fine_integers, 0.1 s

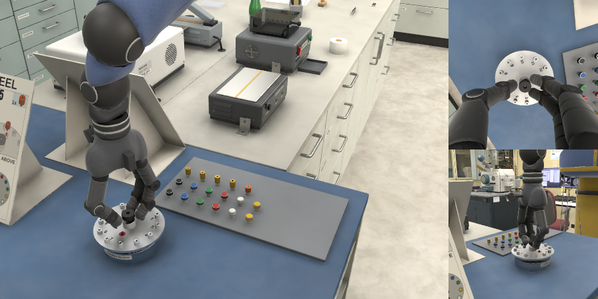R 880 93 82, -1 0 -100, -46 -89 0, 22, tips 0 -23 176, 15 22 178, -15 22 178. Base. Camera 490 667 659, 27 -79 -55, -95 -32 0
87997,9268,8203,30487,-7471,-71,2206,0,-2278,17614,1517,2175,17783,-1517,2182,17807,0,0,0

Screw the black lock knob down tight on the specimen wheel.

87918,9452,8273,31385,-421,-75,2224,0,-2203,17607,1517,2096,17772,-1517,2193,17802,-2,-1,-1
